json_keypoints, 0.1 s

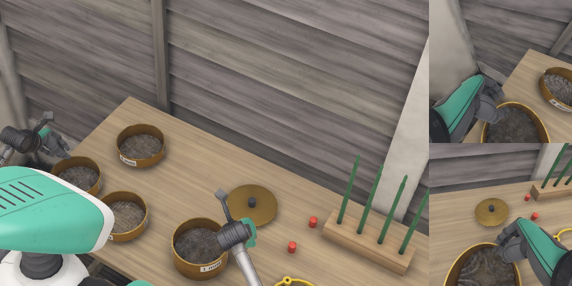R 513 -138 73, 6 57 -82, 85 -46 -26, 0, tips 15 39 124, 21 51 125, 4 54 125, -12 50 121, -28 50 110. L 501 413 68, 32 -48 -82, -61 -77 21, 23, tips 15 -28 125, 21 -67 125, 4 -66 125, -12 -66 122, -27 -68 109. Camera -303 -571 1457, 58 34 -74, 53 -85 2
{"right": {"points": [506.2, -206.1, 171.7, 504.4, -132.9, 76.1, 521.4, -142.1, 70.8], "thumb": [15.4, 38.6, 123.9], "index": [21.1, 51.3, 124.9], "middle": [3.7, 53.5, 124.8], "ring": [-12.5, 49.6, 120.9], "little": [-27.5, 50.1, 109.5]}, "left": {"points": [463.2, 470.1, 166.2, 487.9, 396.2, 72.4, 514.1, 429.4, 63.2], "thumb": [15.3, -28.2, 124.6], "index": [21.0, -66.8, 125.0], "middle": [4.1, -66.1, 125.0], "ring": [-12.5, -66.4, 121.7], "little": [-27.3, -68.2, 109.4]}}

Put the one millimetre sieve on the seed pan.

{"right": {"points": [506.7, -206.1, 172.5, 504.2, -132.6, 77.1, 521.8, -142.2, 71.5], "thumb": [15.8, 38.4, 123.7], "index": [21.1, 53.3, 124.9], "middle": [3.7, 55.5, 124.8], "ring": [-12.5, 51.6, 120.9], "little": [-27.5, 52.0, 109.5]}, "left": {"points": [462.2, 471.0, 140.9, 489.1, 399.8, 46.3, 511.3, 427.9, 38.6], "thumb": [15.4, -33.2, 124.6], "index": [21.0, -62.8, 125.0], "middle": [4.1, -62.1, 125.0], "ring": [-12.5, -61.4, 121.7], "little": [-27.3, -63.2, 109.4]}}
